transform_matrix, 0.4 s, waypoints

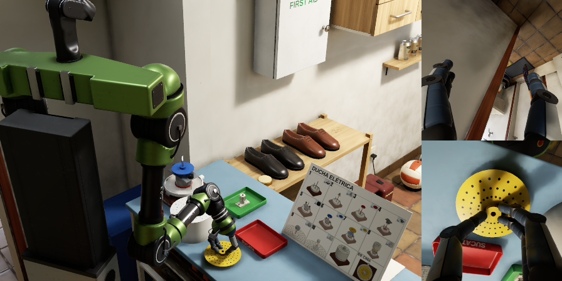R 311 -325 891, 0 2 -100, 19 98 2, 18, tips 0 -16 144, 12 20 146, -12 17 146. L 532 686 1112, 33 34 -88, -94 6 -33, 126, tips 0 75 145, 12 -74 147, -12 -74 147. Base. Camera -994 -765 2129, 82 30 -49, 34 -94 -2
right matrix: -0.981 0.191 0.003 0.311 0.191 0.981 0.018 -0.325 0.000 0.018 -1.000 0.891; gripper: 0.018; thumb: 0.000 -0.016 0.144; index: 0.012 0.020 0.146; middle: -0.012 0.017 0.146
left matrix: 0.059 -0.941 0.334 0.532 -0.937 0.063 0.343 0.686 -0.344 -0.333 -0.878 1.112; gripper: 0.126; thumb: 0.000 0.075 0.145; index: 0.012 -0.074 0.147; middle: -0.012 -0.074 0.147
base: 0.000 0.000 0.000

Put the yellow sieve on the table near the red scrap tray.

right matrix: -0.981 0.196 0.005 0.311 0.196 0.980 0.016 -0.325 -0.001 0.017 -1.000 0.877; gripper: 0.003; thumb: 0.000 -0.015 0.144; index: 0.012 0.019 0.146; middle: -0.012 0.016 0.146
left matrix: 0.060 -0.940 0.335 0.532 -0.937 0.063 0.344 0.686 -0.345 -0.334 -0.877 1.112
base: 0.000 0.001 0.000
